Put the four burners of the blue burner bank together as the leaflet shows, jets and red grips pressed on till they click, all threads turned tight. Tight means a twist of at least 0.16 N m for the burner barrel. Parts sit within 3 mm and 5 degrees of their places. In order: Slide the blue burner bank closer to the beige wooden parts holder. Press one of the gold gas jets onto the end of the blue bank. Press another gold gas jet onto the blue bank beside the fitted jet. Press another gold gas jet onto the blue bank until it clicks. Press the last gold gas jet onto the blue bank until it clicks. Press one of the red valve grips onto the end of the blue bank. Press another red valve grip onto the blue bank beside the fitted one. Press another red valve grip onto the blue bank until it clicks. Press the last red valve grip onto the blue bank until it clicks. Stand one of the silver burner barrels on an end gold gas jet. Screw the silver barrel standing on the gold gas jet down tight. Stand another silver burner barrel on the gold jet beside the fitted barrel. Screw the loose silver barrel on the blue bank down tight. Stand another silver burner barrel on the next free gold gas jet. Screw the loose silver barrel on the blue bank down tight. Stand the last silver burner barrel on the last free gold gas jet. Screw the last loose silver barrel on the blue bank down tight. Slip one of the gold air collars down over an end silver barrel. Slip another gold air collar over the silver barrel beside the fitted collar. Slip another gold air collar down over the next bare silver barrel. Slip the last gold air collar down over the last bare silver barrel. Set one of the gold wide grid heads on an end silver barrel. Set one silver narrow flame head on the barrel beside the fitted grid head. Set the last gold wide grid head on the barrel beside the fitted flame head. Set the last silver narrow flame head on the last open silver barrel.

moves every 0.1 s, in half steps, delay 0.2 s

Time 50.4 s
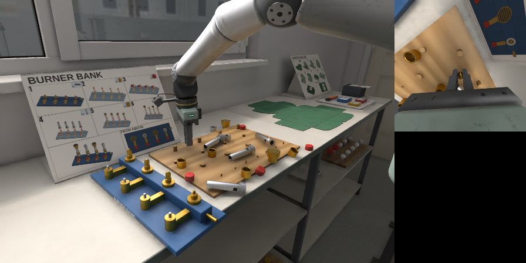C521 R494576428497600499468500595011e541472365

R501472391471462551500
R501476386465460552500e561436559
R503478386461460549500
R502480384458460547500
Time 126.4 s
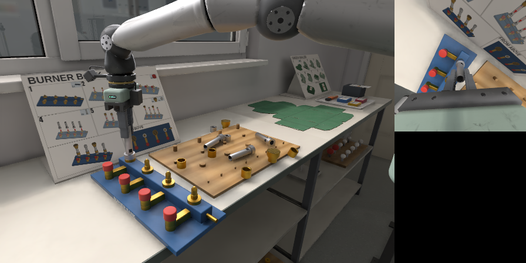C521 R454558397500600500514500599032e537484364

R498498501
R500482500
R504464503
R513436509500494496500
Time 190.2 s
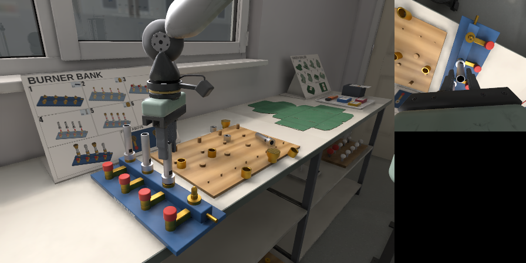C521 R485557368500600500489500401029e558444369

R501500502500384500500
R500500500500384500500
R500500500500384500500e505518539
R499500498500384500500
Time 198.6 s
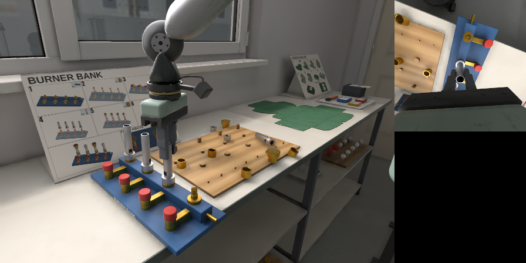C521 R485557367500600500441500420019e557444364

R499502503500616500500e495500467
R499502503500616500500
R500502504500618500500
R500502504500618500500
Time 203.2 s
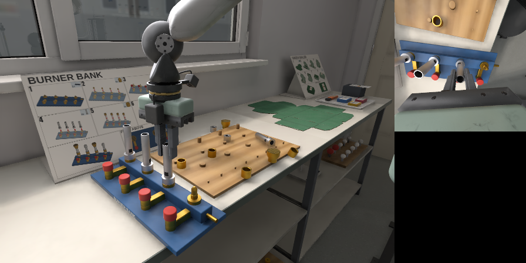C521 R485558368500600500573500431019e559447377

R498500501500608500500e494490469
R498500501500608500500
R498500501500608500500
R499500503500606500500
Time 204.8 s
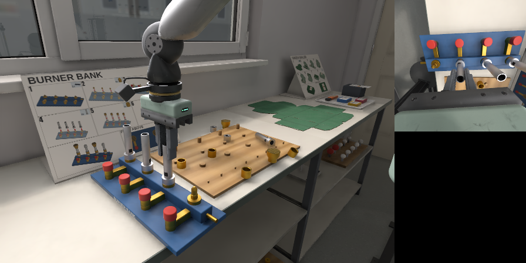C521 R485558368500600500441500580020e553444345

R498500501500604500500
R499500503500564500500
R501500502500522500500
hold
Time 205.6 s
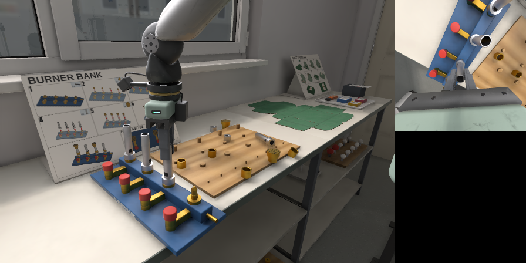C521 R485558368500600500516500599019e552446338

hold
R501492497
R500476500
R504450503500498500500e521472508
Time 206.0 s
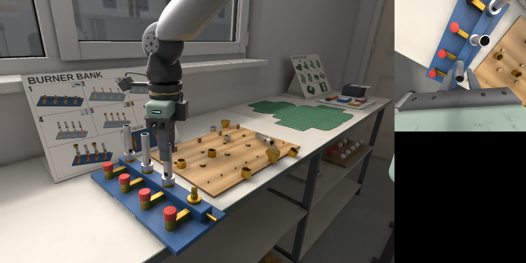C521 R485557368500600500516500599032e553446338

R509424509501494502500
R526420532502480508503
R551440560501458515500
R566464579499444521500
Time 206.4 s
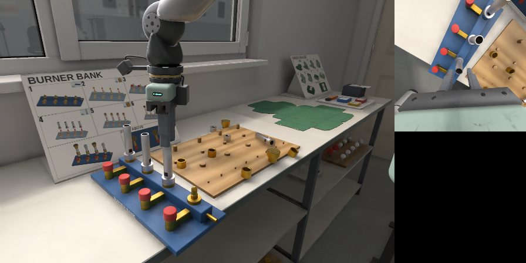C521 R486544370498600500512500599034e560437340

R572478586495440522500
R573486585492440521500
R575494584492438521500
R576500581490438520500
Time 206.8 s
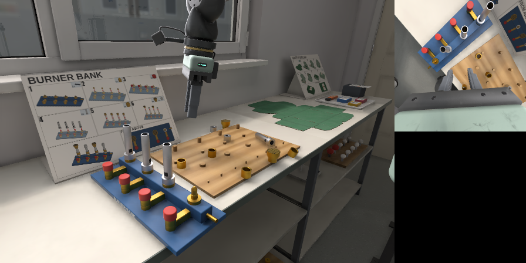C521 R501537387483598494471501596035e576425357

R576502581486438518500
R577506583484438517500
R579512582483438515500
R581516581480438514500
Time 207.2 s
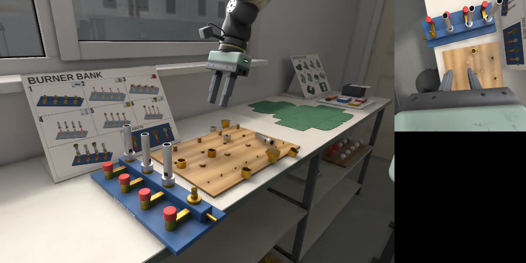C521 R518537405475594475430500572035e586424377

R582522579479438512500e512552600
R582528579479440508500e509564598
R582534579478442506500
R580542575479442503500
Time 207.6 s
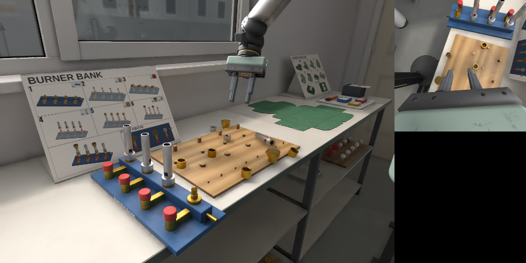C521 R536541423484586451405500532035e589436398

R579552573480444500500
R572564568481450498500
R564576560483458497500
R547580544489468496500
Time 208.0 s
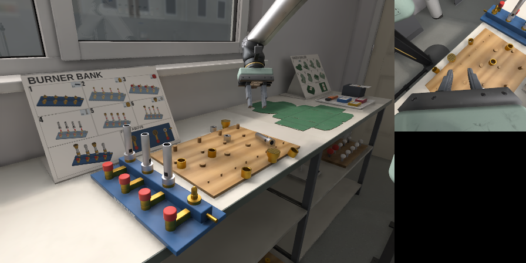C521 R554551440507576436401500489035e587457416

R528578527494480496500
R512562512497490499500
R504542505500496500500
R501522502
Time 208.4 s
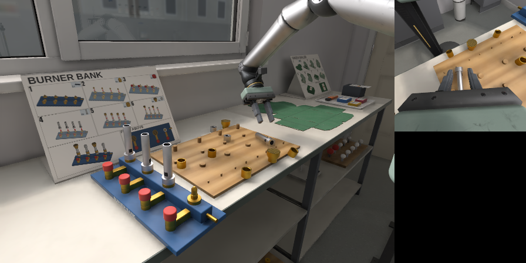C521 R563568448522570432405500469035e585475424

hold
hold
hold
hold
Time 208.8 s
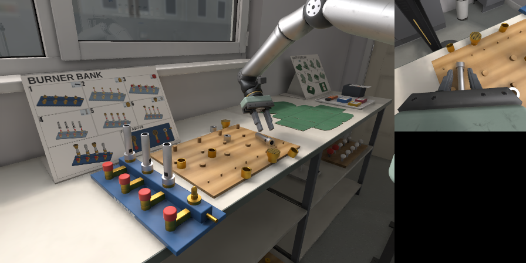C521 R563572449523571433405500468035e584477424

hold
R500512500
R499526498
R499534498
R500536500
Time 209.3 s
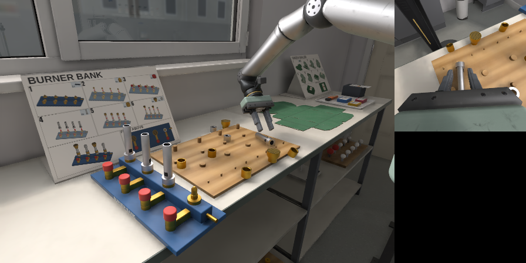C521 R563574449523571433405500468035e584479425

R500530500
R500520500
R500508500
hold
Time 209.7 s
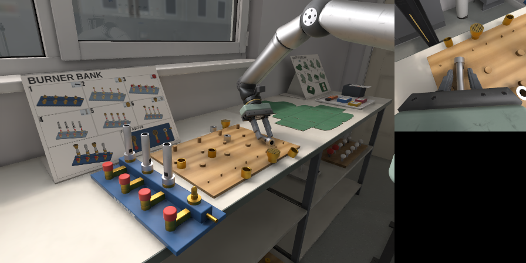C521 R563581449523571433405500468035e583483426

R500500500
hold
hold
R500500500500498500465
hold
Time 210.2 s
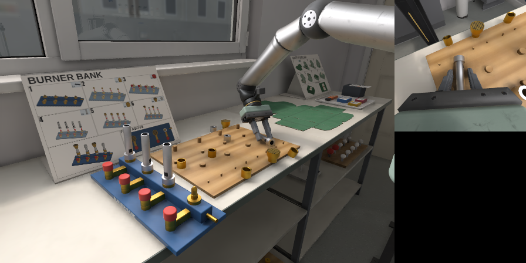C521 R563581449523571433405500468035e583484426

hold
hold
R500498500
R499484498
R497466495503496501500
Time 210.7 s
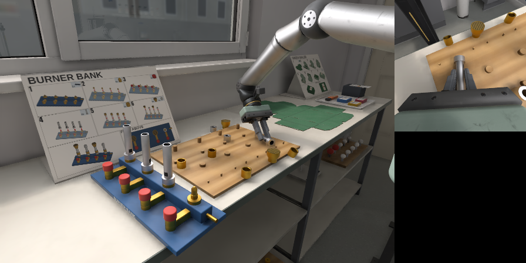C521 R563581449523571433406500467019e583484425

R484444476513484505500
R472430456522468509500
R459434437530454517500e480368421
R450450427533446522500e488374408
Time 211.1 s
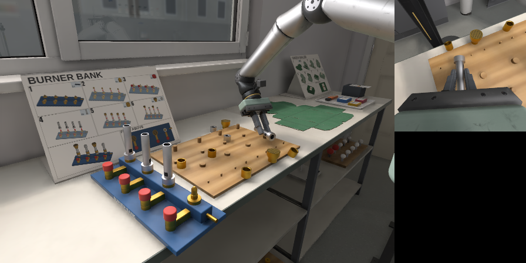C521 R560570443528578444411500455019e581467418

R443460421533442527500
R442468419531442532500
R439476418526442536500
R438480416522442538500
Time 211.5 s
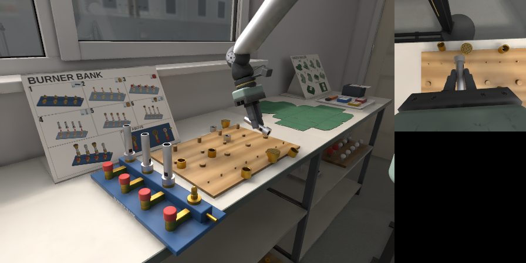C521 R548561426527594479438500421019e579441397

R436484415519442540500
R434484412513442542500
R431486411507442543500
R433488410502442546500
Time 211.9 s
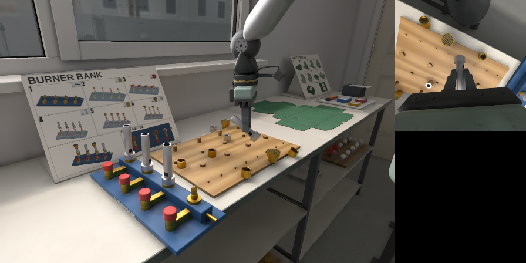C521 R533558407501600500480500402019e584428382

R434490407497442546500
R435490405492442544500
R435494400487442542500
R435494400480442543500
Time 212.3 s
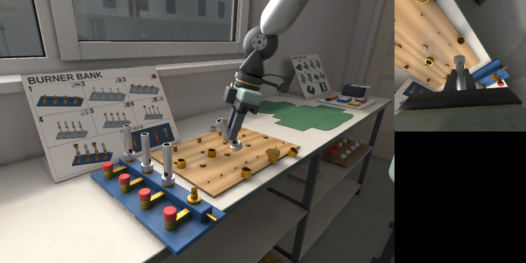C521 R519555386469595492525500403019e590427386

R438494401475442541500
R441494404473444537500
R449496416474454530500
R462500434477462522500
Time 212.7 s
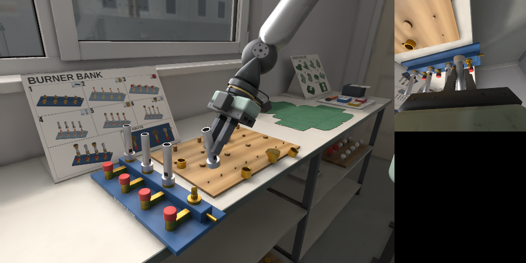C521 R505554363453579460565500424019e594446412

R477506460483476515500e497608559
R488512484490490507500
R495510494495496503500
hold
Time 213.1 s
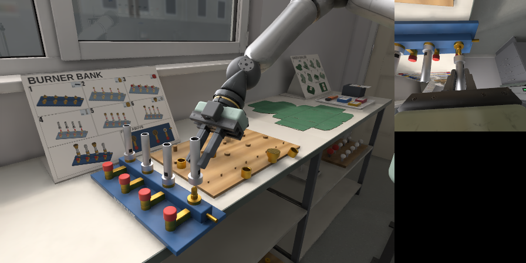C521 R500556353454567442579500438019e593467425

R501500502500500500500
hold
hold
hold
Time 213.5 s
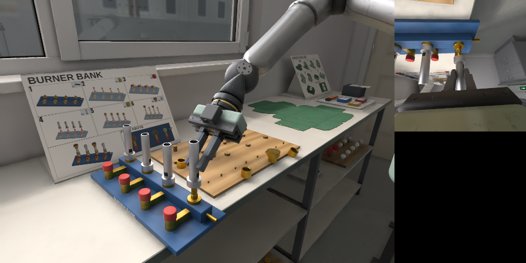C521 R500556352454567441579500439019e593468425

R500504500
R500508500
R501514502
R501518502
R500520500
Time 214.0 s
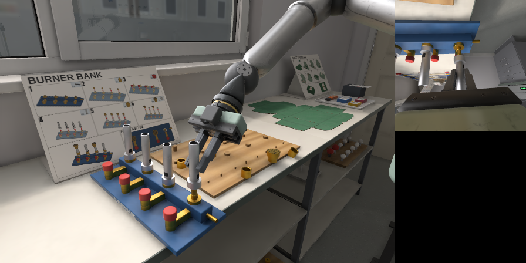C521 R499557352454567441579500439019e592470425

R500520500
R500516500
R500512500
hold
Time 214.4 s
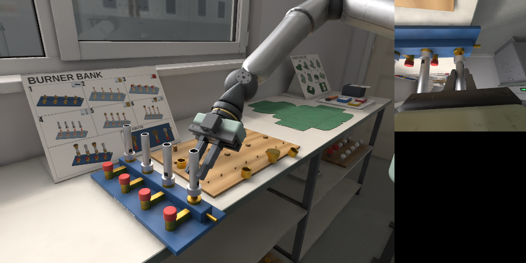C521 R500562353454567441579500439019e591473426

hold
R500500500
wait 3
R500500500500500500513
hold
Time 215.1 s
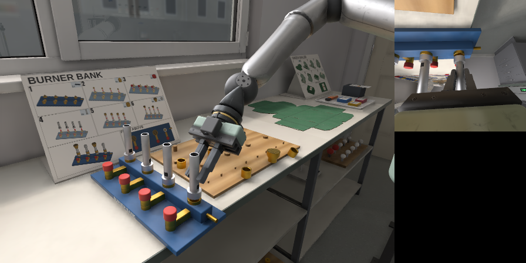C521 R500563352454566441579500439019e591473426

hold
hold
R500500500502498499500
R502494504523470487500
R502486510550432474500
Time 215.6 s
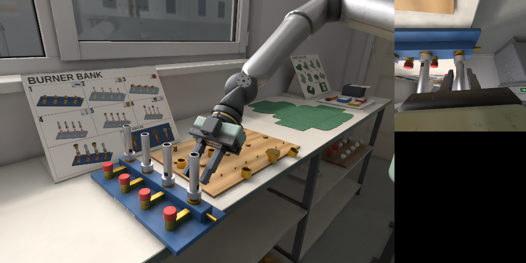C521 R500563352455567441580500439032e590473426

R501478506566414475500
R499474503573412485500
R499478498576412497500
R497480495573410510500
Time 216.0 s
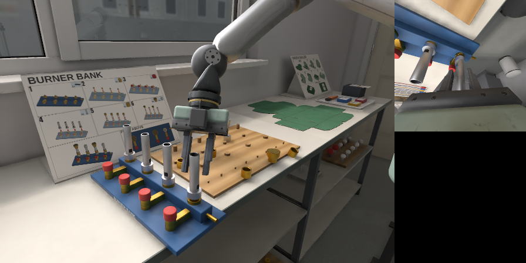C521 R500559354496593464600502494032e573457406

R498486496548400513500e474468437
R499494498519390507500e491510500
R499500503505386502500
R500500500501384502500e500532533
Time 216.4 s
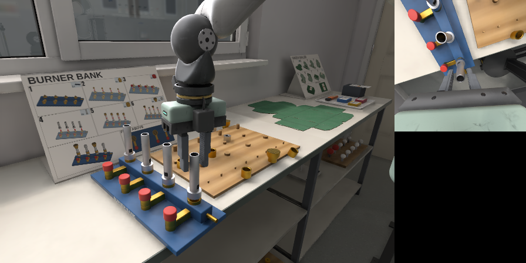C521 R500556353500600499576500565032e566450393

R502500499500384500500
R499502503500384500500
R499500498500394500500e499534527
R500500500500406500500
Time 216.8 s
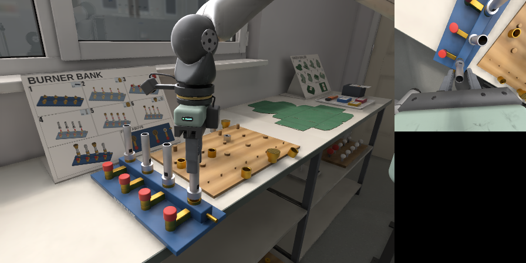C521 R500556353500600500496500600032e566457399

R500500500500440500500
R500500500500478500500
R500500500
hold
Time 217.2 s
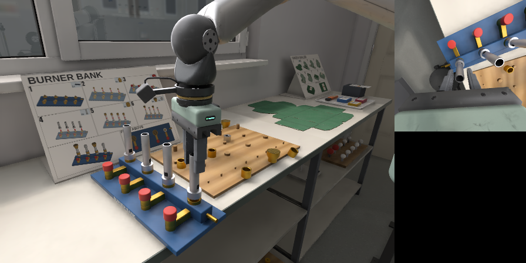C521 R500556353500600500452500588032e566461403

R500500500500500500468
hold
R500500500
hold
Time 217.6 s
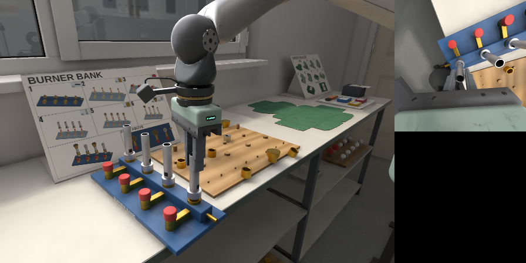C521 R500556353500600500451500587019e566461403

R498500501500504500500
R498500501500540500500
R500500500500586500500e500478482
R500500500500608500500
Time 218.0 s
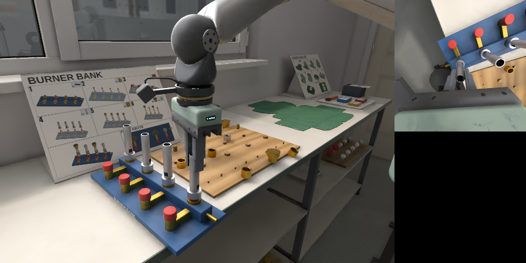C521 R500556353500600500463500593019e566460402

R500500500500614500500
R500500500500614500500e498470472
R500500500500614500500
R500500500500614500500
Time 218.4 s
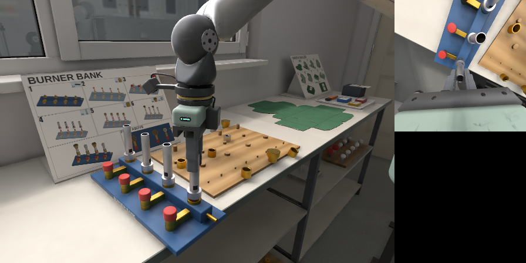C521 R500556353500600500546500589019e566453396

R500500500500612500500e499472465
R500500500500612500500
R500500500500614500500
R500500500500614500500e498474463
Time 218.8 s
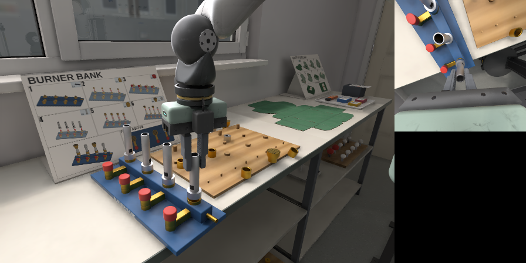C521 R500556353500600500597500522019e566446388

R500500500500612500500
R500500500500612500500
R500500500500614500500
R500500500500612500500e498482463
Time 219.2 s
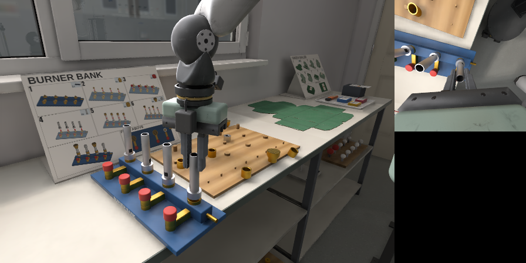C521 R500556353500600500579500439019e565441379

R500500500500612500500
R500500500500614500500
R502500499500612500500
R502500499500612500500e498490463
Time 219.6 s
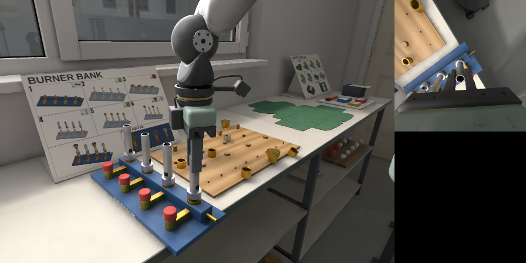C521 R500556353500600500504500400019e565437370

R502500499500612500500
R500500500500614500500
R502500499500614500500
R502500499500612500500
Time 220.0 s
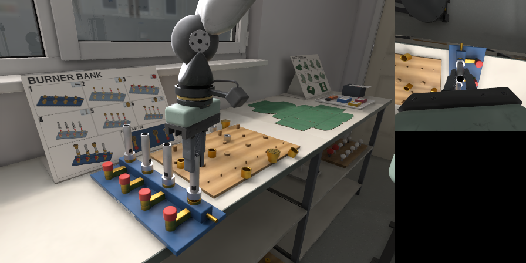C521 R500556353500600500426500432019e564435361

R500500500500612500500
R500500500500612500500e498498468
R500500500500612500500
R500500500500614500500
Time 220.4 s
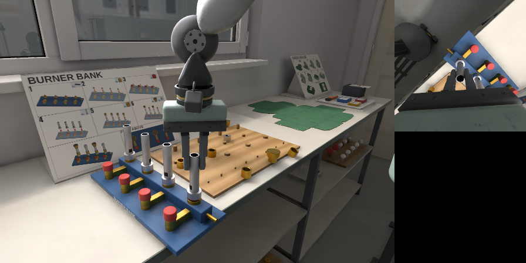C521 R500556353500600500401500512019e564434352

R500500500500614500500
R500500500500612500500
R500500500500608500500e497502466
R500500500500574500500
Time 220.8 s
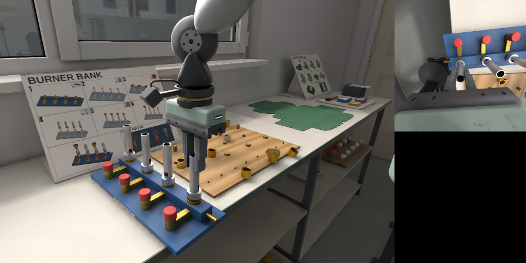C521 R500556353500600500446500584019e563434343

R500500500500528500500
hold
hold
R500500500500450500510
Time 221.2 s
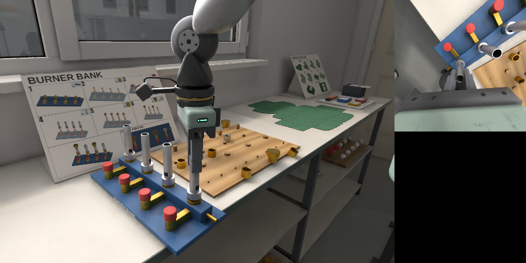C521 R500556353500600500477500597019e563434340

R500500500500400500500
R500500500500384500500
R500500500500384500500e504498547
R500500500500384500500
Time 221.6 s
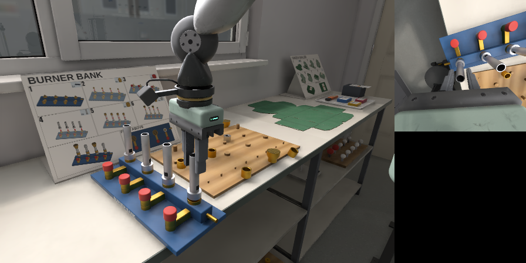C521 R500556353500600500425500567029e563434345

R500500500498384501500
R499500498500384500500
R500500500500384500500
R500500500499384498500e503508547
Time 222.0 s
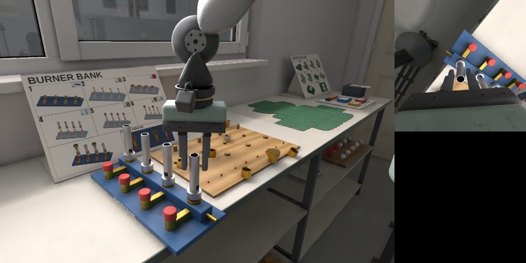C521 R500556353500600500401500483029e564434355

R501500502499384498500
R498500501500384500500
R499500498500384500500
R502500499500384500500e502512546
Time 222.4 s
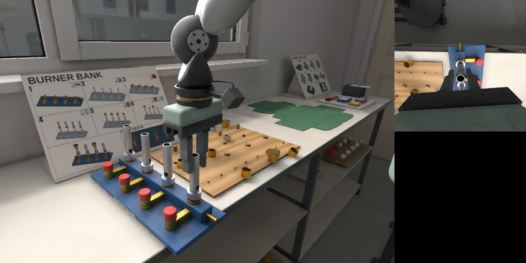C521 R500556353500600500452500412029e565435364

R501500502500384500500
R500502500500386500500
R499502498500386500500
R500500500500384500500e502522546
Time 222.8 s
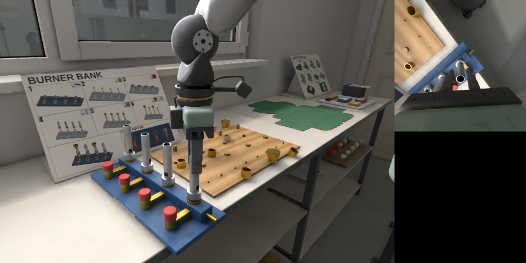C521 R500556353500600500538500408029e565438373

R501500502500384500500
R500500500500384500500
R499500498500384500500
R500500500500384500500e503530543
